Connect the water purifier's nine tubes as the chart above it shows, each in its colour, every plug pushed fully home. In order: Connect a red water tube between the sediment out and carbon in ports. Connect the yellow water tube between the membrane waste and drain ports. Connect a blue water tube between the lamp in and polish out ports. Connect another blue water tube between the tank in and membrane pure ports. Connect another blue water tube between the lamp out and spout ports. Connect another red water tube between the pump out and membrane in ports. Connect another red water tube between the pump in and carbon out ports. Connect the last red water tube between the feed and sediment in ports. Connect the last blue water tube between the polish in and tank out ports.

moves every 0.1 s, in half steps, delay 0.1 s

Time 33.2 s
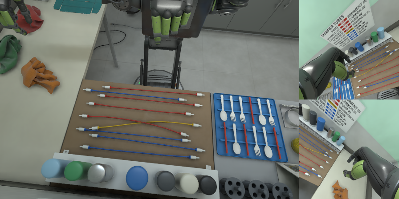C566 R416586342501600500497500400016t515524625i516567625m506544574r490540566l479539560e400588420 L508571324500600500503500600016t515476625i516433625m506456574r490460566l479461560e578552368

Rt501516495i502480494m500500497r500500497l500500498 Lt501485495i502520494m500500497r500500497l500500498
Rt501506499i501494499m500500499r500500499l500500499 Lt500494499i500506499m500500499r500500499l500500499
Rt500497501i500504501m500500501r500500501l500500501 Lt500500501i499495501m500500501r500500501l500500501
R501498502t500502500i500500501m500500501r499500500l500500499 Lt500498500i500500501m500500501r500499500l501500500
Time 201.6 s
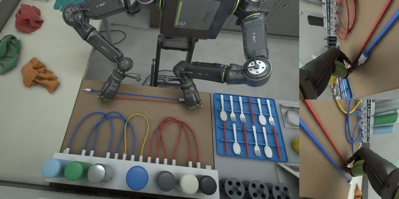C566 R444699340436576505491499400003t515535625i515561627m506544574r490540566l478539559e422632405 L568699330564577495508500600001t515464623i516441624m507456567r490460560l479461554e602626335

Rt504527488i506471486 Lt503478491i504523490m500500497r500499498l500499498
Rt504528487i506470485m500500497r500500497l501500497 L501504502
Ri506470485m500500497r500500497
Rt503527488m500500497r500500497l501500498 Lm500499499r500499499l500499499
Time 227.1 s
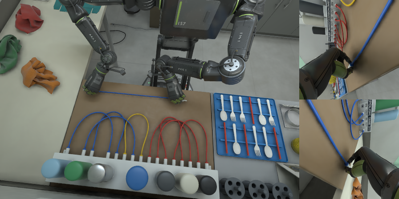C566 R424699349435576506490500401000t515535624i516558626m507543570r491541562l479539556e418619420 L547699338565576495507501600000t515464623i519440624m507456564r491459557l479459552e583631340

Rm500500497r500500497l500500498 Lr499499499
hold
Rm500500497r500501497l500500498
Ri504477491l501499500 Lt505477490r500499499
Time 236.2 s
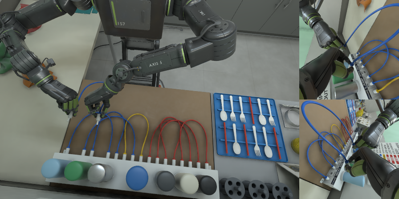C566 R426653301496578438600500493000t517542622i515564627m507543565r490541558l479538554e359631386 L456653298496578438600500494001t516464623i516441624m507455563r490457556l480462554e552589337

R496548431 L495548432
R496560425 L492560426
R495566429 L493568428498502501500e466566483
R496566444 L495568443e474572486
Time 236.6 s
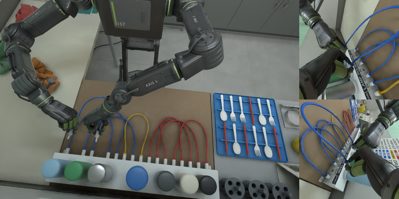C566 R424666284496579438600499493000t517542622i515564627m507543565r490541558l479538554e365637378 L454666281497579438600499494001t516464623i516441624m507455563r490457556l480462554e545596334

R498560459 L497560460e482574491
R502546475 L500544476e487554495
R501530488498502501500 L501532488e486532498
R501514497 L502514495
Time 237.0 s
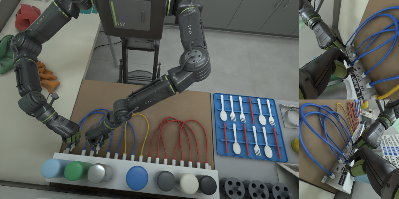C566 R424679275496579438600500493000t517542622i515564627m507543565r490541558l479538554e371643372 L453679272496579438600499493001t516464623i516441624m507455563r490457556l480462554e541610331

L501504502498500501500
R503496501
hold
hold
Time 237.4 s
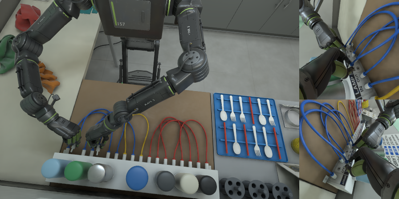C566 R423680275495578438600500492000t517542622i515564627m507543565r490541558l479538554e372644372 L453680272496578438600499493001t516464623i516441624m507455563r490457556l480462554e540612331

hold
L503496505
R502496504
hold
R501496502
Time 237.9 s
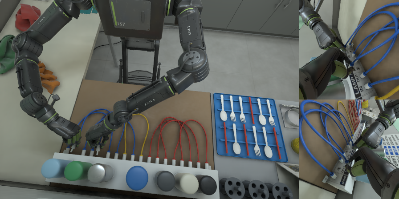C566 R423680275495578438600500493000t517542622i515564627m507543565r490541558l479538554e372644372 L453680272496578438600500493001t516464623i516441624m507455563r490457556l480462554e540612331

hold
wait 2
R504496503e497482493
Re489464492
Re489460492
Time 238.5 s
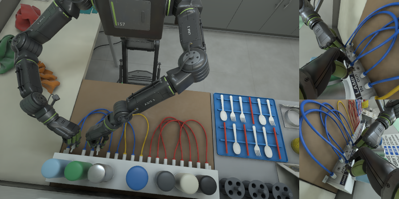C566 R423680275496578438600500493000t517542622i515564627m507543565r490541558l479538554e371642372 L453680272496578438600500493001t516464623i516441624m507455563r490457556l480462554e540612331

R502498504e493464490
Re495464489
Re496464491
R502498504500498500500e498464490
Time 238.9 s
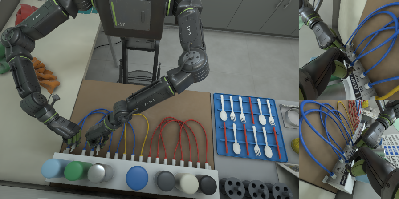C566 R423680275495578438600500492000t517542622i515564627m507543565r490541558l479538554e369633371 L453680272496578438600500493001t516464623i516441624m507455563r490457556l480462554e540612331

Re499464489
R501498502e500466491
Re504476489
hold
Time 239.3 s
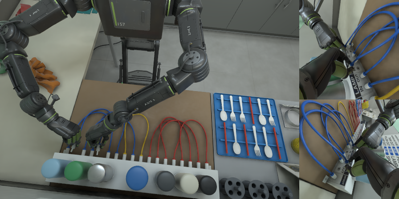C566 R423680275496578438600500493000t517542622i515564627m507543565r490541558l479538554e368625369 L453680272496578438600499493001t516464623i516441624m507455563r490457556l480462554e540612331

hold
hold
hold
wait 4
R498524505503494501500 L501524506501500502500
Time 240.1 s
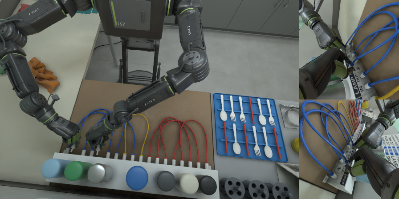C566 R423680275496578438600500493000t517542622i515564627m507543565r490541558l479538554e368624369 L453680272496578438600500493001t516464623i516441624m507455563r490457556l480462554e540612331

R492550506504490500500 L502548508503500501500
R489556505504488500500 L502554508
R493544503504490500500 L500542504
R497528499503494501500 L500526500501498502500
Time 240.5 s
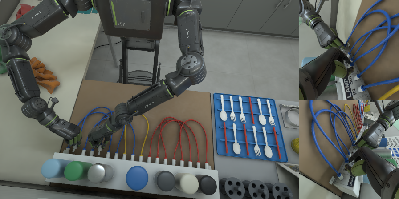C566 R422688275500580440600500499000t517542622i515564627m507543565r490541558l479538554e370630368 L453688273496579439600500493001t516464623i516441624m507455563r490457556l480462554e539617331

R499512494 L502512495
R500500491 L503502492500500500500e489510501
R501498493 L501498493e495512503
R503498492 L500498496
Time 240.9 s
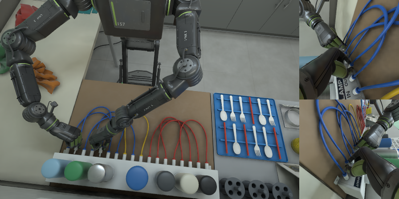C566 R421693274501580441600500502000t517542622i515564627m507543565r490541558l479538554e372633367 L453692271496579439600500493001t516464623i516441624m507455563r490457556l480462554e538621332

R501498493 L502498495
R500498496 L501498497
R500496496 L502496499
L502498499
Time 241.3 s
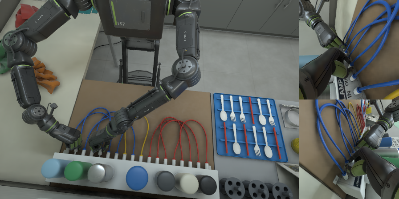C566 R421693272501581441600500502000t517542622i515565628m507543565r490541558l479538554e373633366 L452693269496579439600500493001t516464623i516441624m507455563r490457556l480462554e537622332

hold
L503498501
hold
R499498498500498500500 L504498500
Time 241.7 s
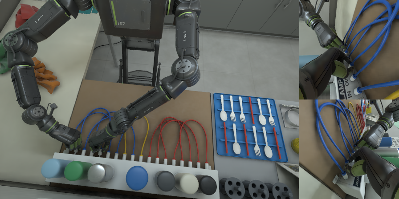C566 R421693272501581441600500502000t517542622i515565628m507543565r490541558l479538554e373634365 L452693269496579439600500493001t516464623i516441624m507455563r490457556l480462554e536622332

R495498494498492501500 L508498494498506501500
R490498489498486501500 L512500488498514501500
R491496485498486501500 L511498481500516500500
R492496479498488501500 L510498480500514500500
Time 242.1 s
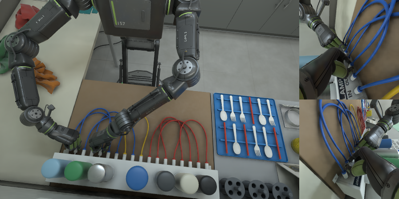C566 R420693271505580441600500509000t517543622i515565628m507543565r490541558l479538554e375635364 L453693268492579439599500488001t517464623i516441624m507455563r490457556l480462554e538625332

R494496478500488500500 L508498479498512501500
R494496478500490500500 L509496476498512501500
R494496478498494501500 L509496472
R495498480 L508498470
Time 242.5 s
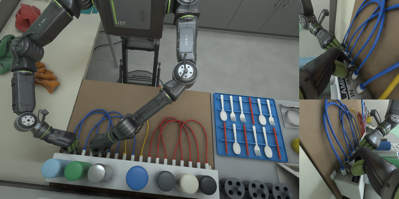C566 R419692269511580441598500518000t520546620i515568628m507543565r490541558l479538554e381636360 L453693267486580441598501478000t520463623i517440624m507455563r490457556l480462554e537633334

R498498486
hold
hold
L506504499t500493497i502510496l499500500
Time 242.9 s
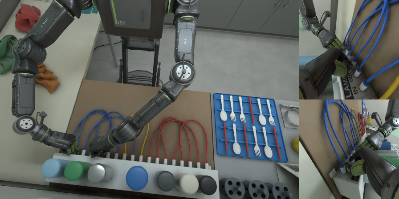C566 R419692267512580441598500520000t521548620i515568628m507543565r490541558l479538554e383637358 L453691264484579441597501476000t519455620i517444623m507455563r490457556l480462554e535634334

L505500506500500500500t500501500i500500501l500500501
L503500507t500503500i500498500l501500500
L503500507l501500500
L501502515497494499500
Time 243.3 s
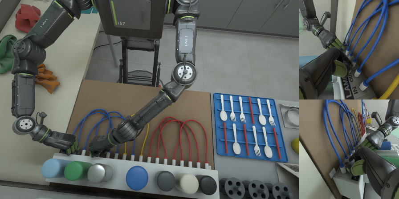C566 R419692266512580442598500520000t522548619i515569628m507543565r490541558l479538554e382636358 L453691264484579441597501476000t519456620i517443624m507455563r490457556l479462555e537633334

L499506522496488500500
L499506527497486499500
L501508530497486499500t501499500
L500512533497488499500t502498500e495458494
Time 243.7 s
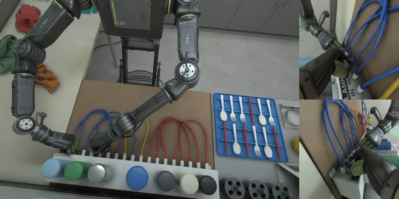C566 R419692266512580441598500520000t522548619i515569628m507543565r490541558l479538554e382636358 L453692267488578439598501482000t518459620i516441624m507455563r490457556l479462554e539628333

L499510531500488500500t503497500i500502500e496478497
L498508523501492502500e497492499
Lt502502501i500501500m500501503r500501502l500500501
Lt501507502i499498501m500500504r500501504l500500502
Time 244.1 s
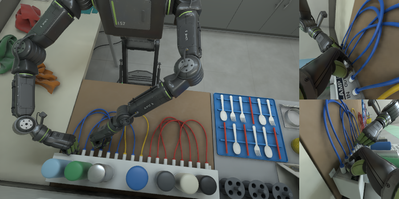C566 R419692266512580441598500520000t522548619i515569628m507543565r490541558l479538554e382636358 L453693273494577436600500491000t517459621i516441624m507455563r490457556l479462554e539621332

Lt500510503i499496501m500502506r500503505l500499504
Lt499510503i499496501m499501507r500501506
Li499497501m499500504
Lt498502500m500499504r500499503
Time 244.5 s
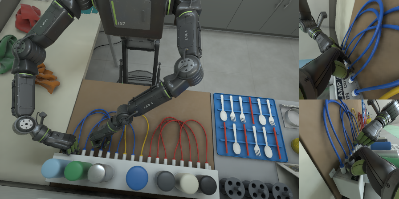C566 R419692266512580441598500520000t522548619i515569628m507543565r490541558l479538554e382636358 L452693273494577436600500491007t517469624i515438625m507457569r490460562l479462558e538621332

R498498496t498507497i502485497 Li500499500m500500502r500500502l500500501
R499498503501502502500t500501500i500499500 Lm500500502r500500502
R503498505t500498500i500502500 Lm500500502
R504498505t500496500i500503499
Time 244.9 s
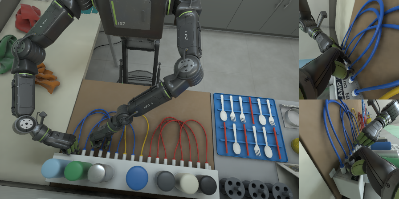C566 R419692267512580442598500520000t522548620i515570628m507543565r490541558l479538554e382636359 L452693273494577436600500491010t515471624i515436625m506457573r490460565l479461559e538621332

R508496507t499491501i500503498m500500502r500500502l500500501
R511492510498504501500t495485504i500498498m500500505r500499504l500500503e490494507
R514490516496512500500t494486504i500495499m500500506r500499504e476490516
R514492524496520500500t495492503i500493499m499500506r500499504
